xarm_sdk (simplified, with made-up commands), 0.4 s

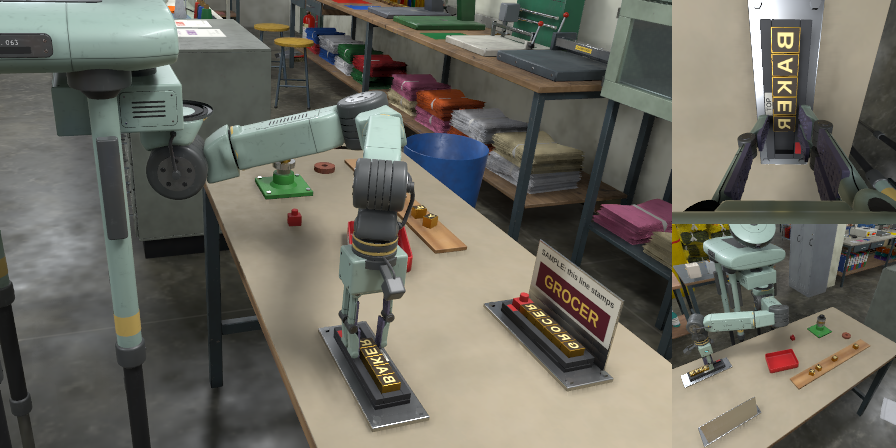R 435 -450 50, 0 0 -100, -100 1 0, 37. Base. Camera 88 -1181 612, 33 84 -42, 94 -34 5
arm.set_servo_cartesian([434.8, -450.0, 49.6, 180.0, 0.0, -90.8])
arm.set_gripper_position(260)
base.move(0.0, 0.0, 0.0)

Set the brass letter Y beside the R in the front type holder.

arm.set_servo_cartesian([446.8, -435.1, 72.6, 180.0, 0.0, -87.6])
base.move(-0.1, 0.1, 0.0)
